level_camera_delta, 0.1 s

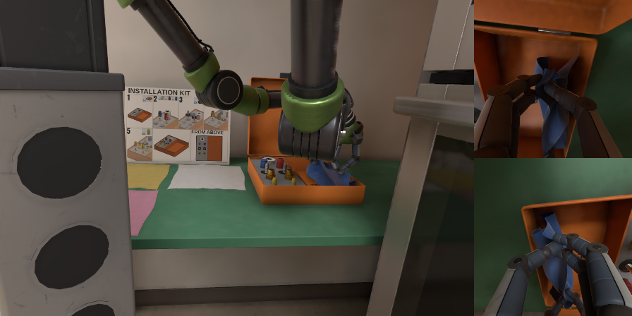R 342 252 805, 5 100 1, -99 5 -10, 0, tips 0 5 139, 12 8 143, -12 2 144. L 316 269 971, 5 100 6, 99 -5 10, 0, tips 0 -5 141, 12 -22 145, -12 -15 146. Base. Camera 343, 1 27 96, 100 -5 0

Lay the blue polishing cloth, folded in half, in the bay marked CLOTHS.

R483515498500500501500t500515490i500488495m500481489 L490511499500500501500t500480485i500514495m500524490 B500500500
